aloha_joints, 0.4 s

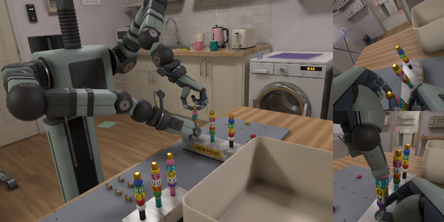R joints 88 23 79 98 22 23 -17, 540 104 67, -6 74 -67, 100 8 0, 2, tips 13 28 104, 13 49 105, 6 37 56, -8 35 50. L joints 139 9 44 109 56 1 42, 542 107 143, 14 -20 -97, -80 -59 1, 4, tips 15 -27 91, 15 -49 92, 5 -37 62, -9 -34 55. Torso joints 643. Base. Camera 1003 -509 410, -65 69 -32, 74 67 -8
[2.434, 0.156, 0.768, 1.895, 0.976, 0.013, 0.730, 0.04, 0.015, -0.027, 0.091, 0.015, -0.049, 0.092, 0.005, -0.037, 0.062, -0.009, -0.034, 0.055, 1.542, 0.402, 1.380, 1.704, 0.391, 0.404, -0.297, 0.03, 0.013, 0.028, 0.104, 0.013, 0.049, 0.105, 0.006, 0.037, 0.056, -0.008, 0.035, 0.050, 0.643, 0.000, 0.000, 0.000]

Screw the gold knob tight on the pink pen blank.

[2.433, 0.473, 0.666, 1.923, 0.503, 0.000, -0.149, 0.00, 0.016, -0.036, 0.086, 0.017, -0.041, 0.087, 0.005, -0.037, 0.059, -0.009, -0.034, 0.052, 1.542, 0.402, 1.380, 1.704, 0.391, 0.403, -0.297, 0.00, 0.014, 0.032, 0.103, 0.014, 0.045, 0.104, 0.005, 0.037, 0.057, -0.008, 0.034, 0.050, 0.643, 0.000, 0.000, 0.000]
